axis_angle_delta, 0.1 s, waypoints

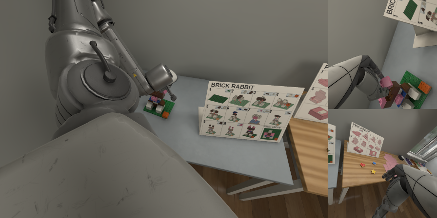R 589 -381 355, 0 0 -100, 100 -2 0, 104, tips 9 -10 133, 25 112 135, 7 113 135, -11 113 131. L 396 483 203, -11 38 -92, -96 -27 1, 14, tips 15 -28 134, 16 -70 135, 7 -48 68, -12 -47 60. Base. Head 55 55. Camera 96 59 766, 33 47 -82, 82 -57 0

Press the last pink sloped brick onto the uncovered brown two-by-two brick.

right position: 0.0 0.0 0.0; rotation: 1.00 -0.01 0.01 0.3
left position: 0.0 2.9 -0.8; rotation: 0.01 -0.01 1.00 14.2; gripper: 0.0; thumb: 0.2 -2.7 -0.9; index: 0.4 2.4 -1.0; middle: 0.0 0.0 0.1; ring: 0.0 0.0 0.0
base: 0.0 0.0 0.0
head: -0.5 0.0
